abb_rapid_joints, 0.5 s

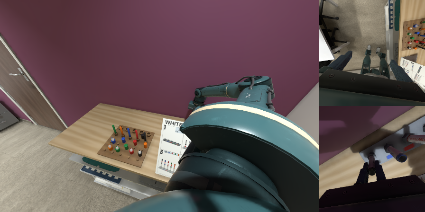R joints 85 98 -117 71 103 -60 53, 240 -689 94, 1 0 -100, -99 -11 -1, 19. L joints 125 38 -96 105 -60 98 -113, 393 140 443, 0 0 -100, 0 -100 0, 110. Torso joints 480. Base. Head -52 36. Camera 83 -69 623, 50 -64 -59, -79 -62 0
T_ROB_R: MoveAbsJ [84.7,98.0,-116.9,70.9,102.8,-59.7,53.0], vmax, fine, tool0;
T_ROB_R: g_MoveTo 19.0;
T_ROB_L: MoveAbsJ [124.9,38.2,-96.4,104.6,-59.7,97.9,-112.9], vmax, fine, tool0;
T_ROB_L: g_MoveTo 110.0;
Set_torso [479.6];
Set_base [0.0,0.0,0.0];
Set_head [-52.0,36.0];

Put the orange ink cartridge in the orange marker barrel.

T_ROB_R: MoveAbsJ [84.7,98.3,-116.6,71.1,102.5,-60.0,53.2], vmax, fine, tool0;
T_ROB_R: g_MoveTo 37.8;
Set_base [0.0,0.1,0.0];
